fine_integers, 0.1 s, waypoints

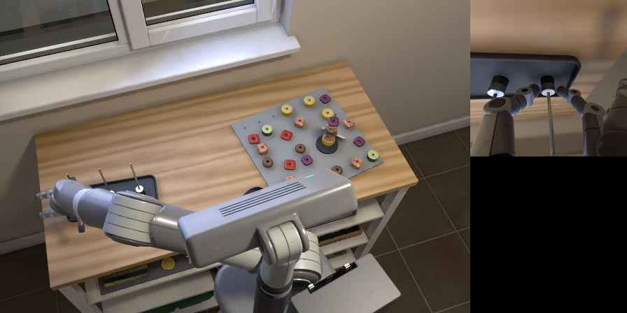R 652 404 883, 48 -4 -88, 26 96 10, 32, tips 0 -29 175, 30 125 157, 0 26 178, -30 125 157. Base. Camera -228 314 2266, 48 -26 -84, -48 -88 0
65156,40376,88275,3805,26134,432,3151,0,-2912,17549,3034,12497,15669,0,2569,17789,-3034,12461,15684,0,0,0

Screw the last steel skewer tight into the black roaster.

65184,40330,88056,3288,26205,673,2086,0,-2393,17547,3034,12514,15666,0,1966,17787,-3034,12463,15681,15,4,-8
